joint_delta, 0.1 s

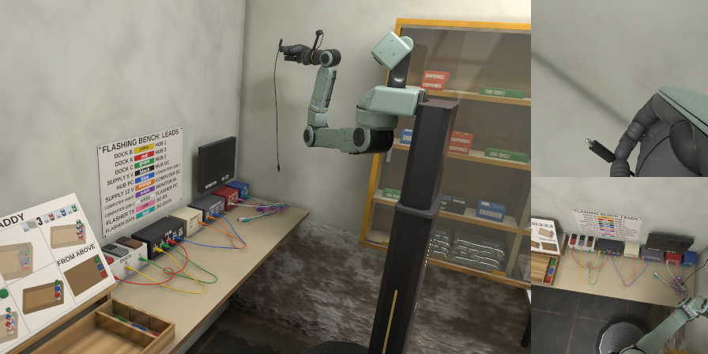R joints 37 72 121 26 -102 96, 625 -235 811, 91 42 0, 42 -91 0, 0, tips 22 46 129, 25 63 131, 8 53 79, -14 51 70. Torso joints 604. Base. Camera -286 1391 817, 47 -83 -31, -85 -51 7

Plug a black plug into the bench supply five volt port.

R500500500500500500501t501503499i500497499m500500501r500499502 B500500500
